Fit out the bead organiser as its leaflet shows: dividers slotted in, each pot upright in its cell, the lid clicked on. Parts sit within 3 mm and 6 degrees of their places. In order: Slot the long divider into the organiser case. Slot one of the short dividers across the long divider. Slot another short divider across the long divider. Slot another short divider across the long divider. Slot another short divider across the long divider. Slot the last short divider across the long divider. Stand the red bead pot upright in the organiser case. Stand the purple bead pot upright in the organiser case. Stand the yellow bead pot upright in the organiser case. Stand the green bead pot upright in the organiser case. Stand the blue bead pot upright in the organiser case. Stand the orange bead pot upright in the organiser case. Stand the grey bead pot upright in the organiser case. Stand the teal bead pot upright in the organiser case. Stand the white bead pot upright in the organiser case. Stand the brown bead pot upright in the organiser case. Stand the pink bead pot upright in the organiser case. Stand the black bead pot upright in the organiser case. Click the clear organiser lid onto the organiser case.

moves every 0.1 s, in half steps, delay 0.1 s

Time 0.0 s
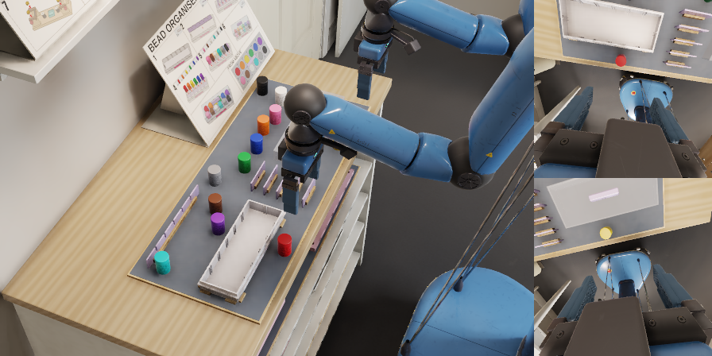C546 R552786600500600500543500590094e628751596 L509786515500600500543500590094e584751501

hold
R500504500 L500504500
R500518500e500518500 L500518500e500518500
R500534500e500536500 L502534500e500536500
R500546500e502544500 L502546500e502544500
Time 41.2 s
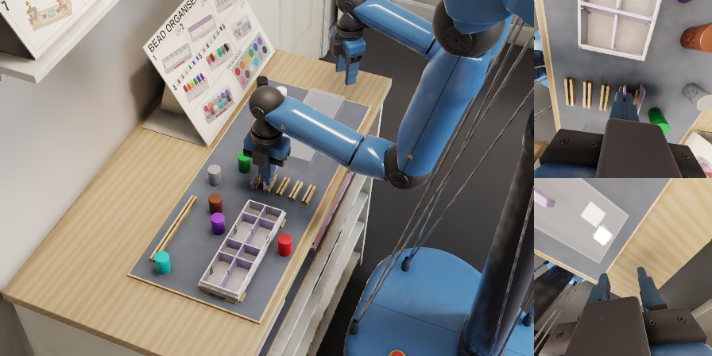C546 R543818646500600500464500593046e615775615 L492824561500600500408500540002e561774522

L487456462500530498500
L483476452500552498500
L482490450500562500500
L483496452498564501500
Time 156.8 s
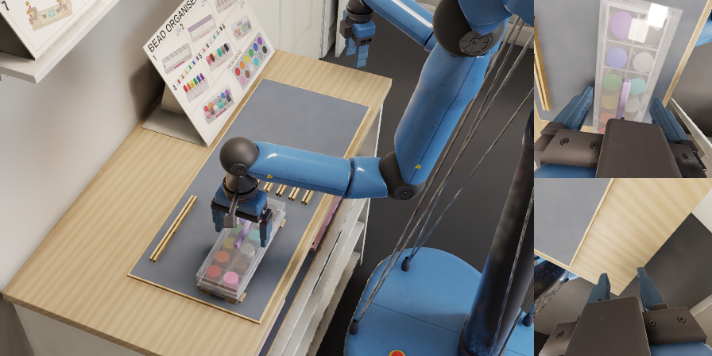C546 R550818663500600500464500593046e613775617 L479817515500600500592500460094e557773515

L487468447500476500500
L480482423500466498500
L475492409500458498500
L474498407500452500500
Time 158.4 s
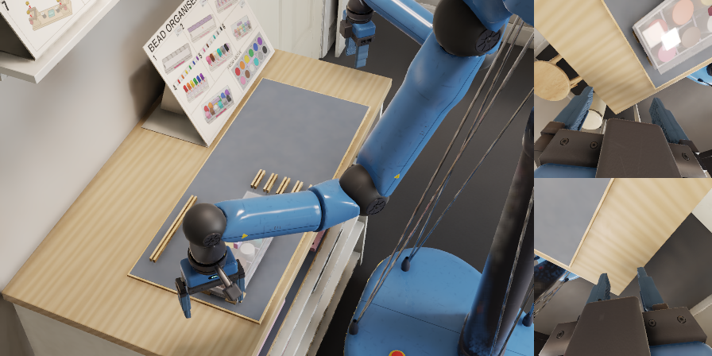C546 R550818664500600500464500593046e613775617 L465810466500600500593500536094e537765498

hold
hold
hold
hold
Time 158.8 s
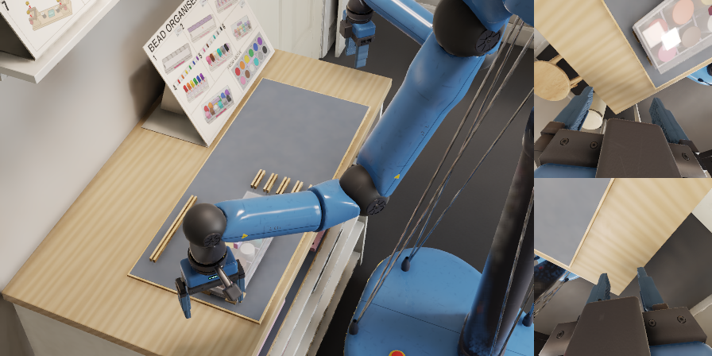C546 R550818663500600500464500593046e613775617 L465810466500600500593500536094e537765498

hold
hold
hold
hold
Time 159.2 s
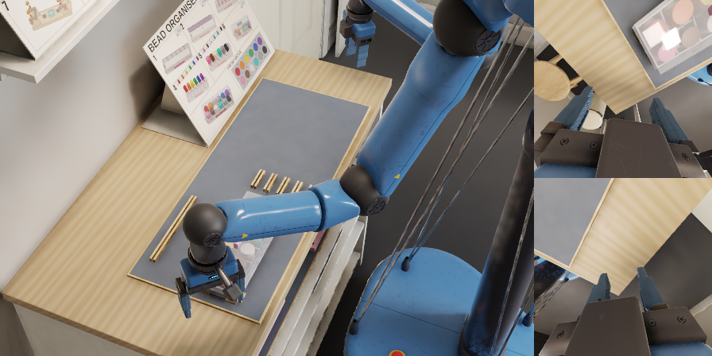C546 R550818663500600500464500593046e613775617 L465810466500600500593500536094e537765498

done
